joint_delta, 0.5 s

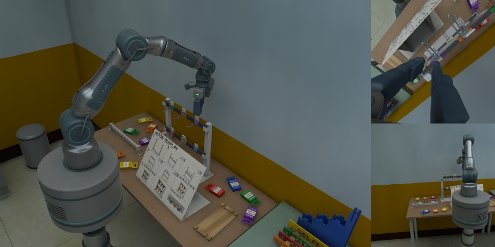R joints 32 35 84 3 65 47, 539 -309 421, -5 9 -100, 99 17 -3, 21. Torso joints 349. Base. Camera -685 -928 1240, 73 41 -55, 50 -87 1

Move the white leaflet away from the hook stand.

R534521441523622090504 B500500500
